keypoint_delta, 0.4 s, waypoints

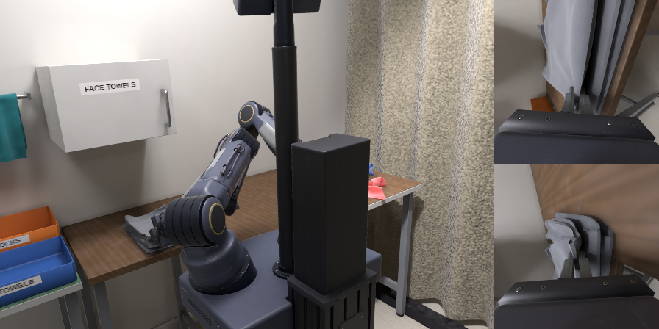R -218 613 1344, -50 55 66, 33 83 -45, 8. L -362 613 1235, -50 55 67, 32 84 -44, 8. Base. Camera 665, -2 28 96, 100 6 0

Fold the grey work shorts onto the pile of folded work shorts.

R502499497502505498499498502 L503499497499498500501505496 B500501501
